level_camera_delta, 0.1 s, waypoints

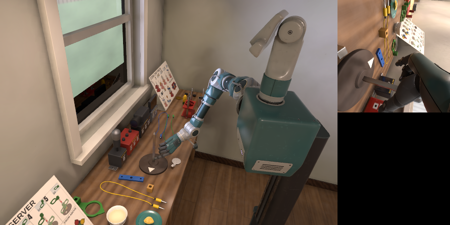R -1 896 1029, -79 57 22, -28 -1 -96, 71, tips 15 -12 123, 15 105 124, 6 44 74, -10 40 66, -22 39 60. Base. Camera 1006, 3 52 85, 100 -6 0

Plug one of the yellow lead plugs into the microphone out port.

R500500496499500499498t500503500i500496501m500499501r500500500l500500500 B500500500
